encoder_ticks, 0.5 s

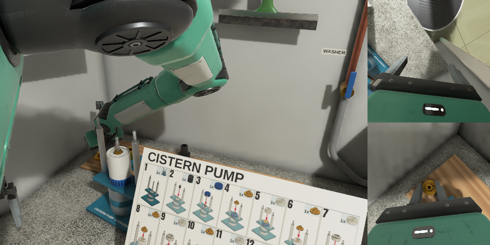R joints 57 33 -95 63 46 -26 -138, 738 -258 829, 56 16 -82, 27 -96 0, 34. L joints 13 10 -55 116 18 -115 61, 347 3 942, 0 0 -100, 0 100 0, 110. Torso joints 837. Base. Camera -203 -198 1402, 83 -32 -46, -36 -93 0
2695,2428,964,2765,2575,1754,474,34,2200,2159,1427,3368,2254,741,2745,110,837,0,0,2048

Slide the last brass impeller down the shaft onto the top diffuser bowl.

2691,2420,961,2749,2579,1760,469,34,2200,2159,1428,3368,2254,741,2745,110,837,0,0,2048
